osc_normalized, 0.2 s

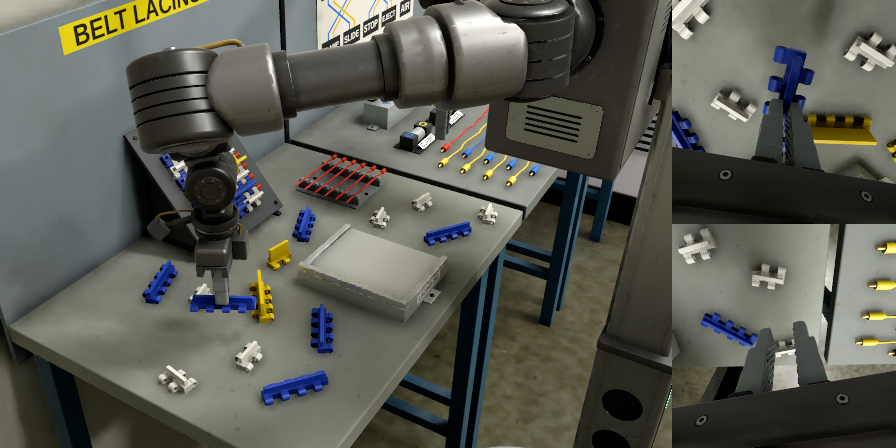R 354 -199 168, 0 0 -100, 21 -98 0, 19. L 464 357 85, 1 0 -100, 50 -87 0, 5. Base. Camera -181 1057 815, 44 -71 -54, -85 -53 0

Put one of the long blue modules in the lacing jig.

[-0.120, -0.006, -0.104, 0.004, 0.003, 0.415, 0.66, -0.229, -0.272, 0.018, -0.007, -0.002, 0.305, 1.00, 0.000, 0.000, 0.000]
